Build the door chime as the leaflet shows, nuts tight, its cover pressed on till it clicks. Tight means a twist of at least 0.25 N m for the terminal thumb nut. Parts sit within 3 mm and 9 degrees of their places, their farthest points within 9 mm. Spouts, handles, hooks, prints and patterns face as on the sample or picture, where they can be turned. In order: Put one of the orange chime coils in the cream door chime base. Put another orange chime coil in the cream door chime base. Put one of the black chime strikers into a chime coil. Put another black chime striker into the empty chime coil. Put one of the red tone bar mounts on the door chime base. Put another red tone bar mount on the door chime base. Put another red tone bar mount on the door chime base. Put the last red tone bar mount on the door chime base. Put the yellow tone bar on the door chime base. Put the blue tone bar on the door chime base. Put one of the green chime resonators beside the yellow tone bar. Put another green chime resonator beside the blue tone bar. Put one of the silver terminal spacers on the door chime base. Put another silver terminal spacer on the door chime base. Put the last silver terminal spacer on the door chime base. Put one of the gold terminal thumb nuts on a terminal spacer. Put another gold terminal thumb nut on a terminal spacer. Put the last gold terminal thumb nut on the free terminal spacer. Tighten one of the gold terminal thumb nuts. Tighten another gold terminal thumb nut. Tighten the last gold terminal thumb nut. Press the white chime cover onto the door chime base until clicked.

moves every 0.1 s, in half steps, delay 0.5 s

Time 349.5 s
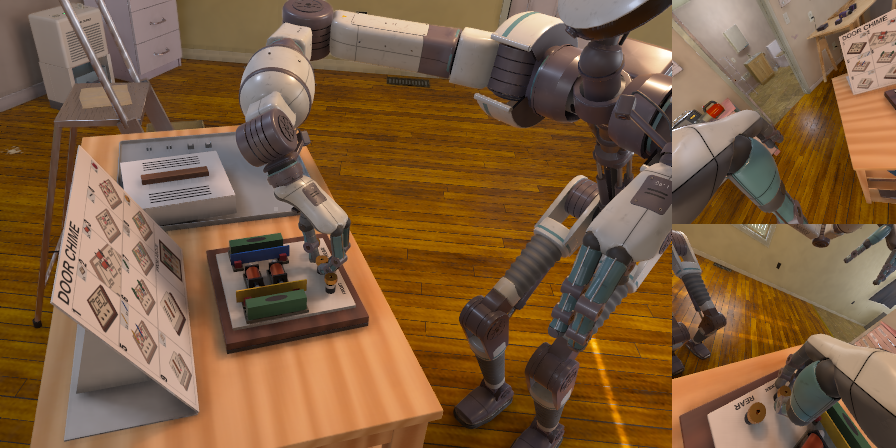C535 R500663457499600501579502439011t521542653i533573654m507573654e489591581 L580606370500600500573500569119t522514652i530370654m506370654e702591352

R502504498500562502500
R502506498500562502500
R500506500500566502500
R500504500500570502500t509536485
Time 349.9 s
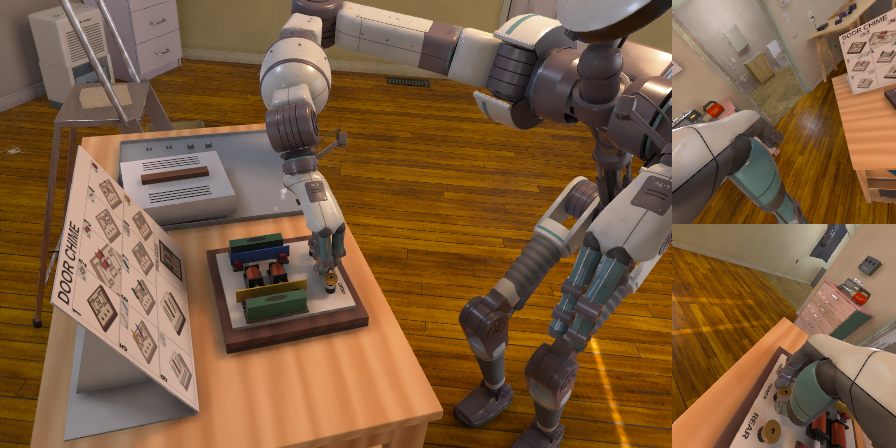C535 R500663457499600501537501407011t520541653i534572654m508573654e492588592 L580607370500600500573500569119t522514652i530370654m506370654e701593351

R498504500500574502500
R498504498502576502500e481542459 Le500500500
R498504498502576502500
R498504500502576502500m499480491
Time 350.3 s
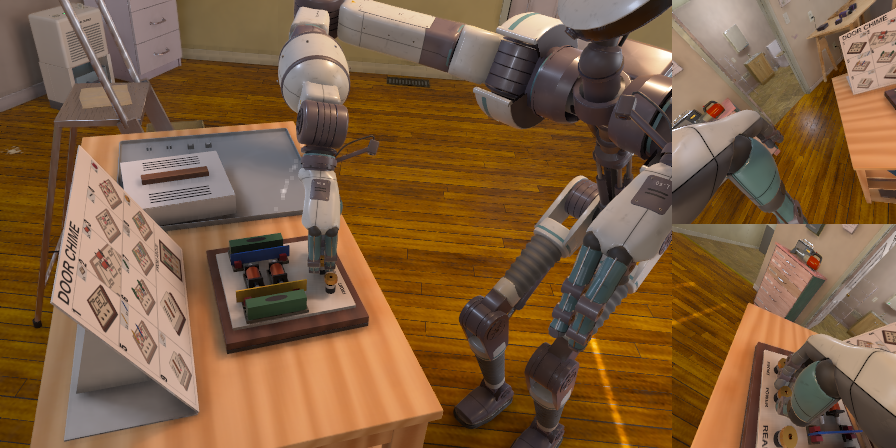C535 R500663457499600501487501401011t518541652i534571654m508574655e494585595 L580606370500600500573500569119t522514652i530370654m506370654e701592351

R498504500502576502500t511536485e478494415
R498504500502576502500 Le500500500
R498504500502566502500e482492417
R498504500504552502500t515536485m500480490e487482428 Le498506500
